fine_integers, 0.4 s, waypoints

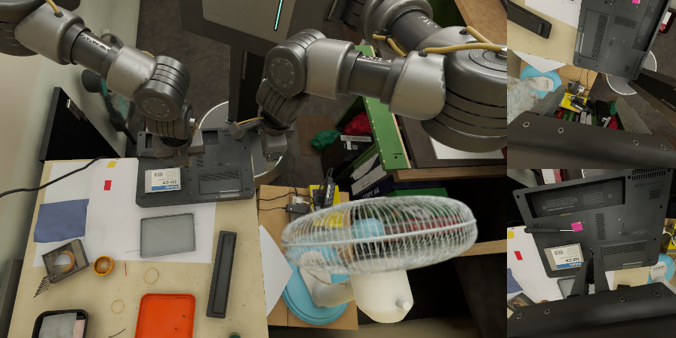R 448 -41 858, 0 0 -100, -50 86 0, 10. L 370 148 928, 0 -1 -100, -91 -42 0, 92. Base. Camera 681 157 1529, -38 -3 -92, -32 94 10
44809,-4105,85816,-8159,30292,30,1002,37007,14777,92752,26423,-16875,66,9229,0,0,0

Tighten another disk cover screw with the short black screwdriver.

44846,-4096,86124,-16019,26974,-74,0,37093,14738,92693,26446,-16911,74,9229,-46,2,2
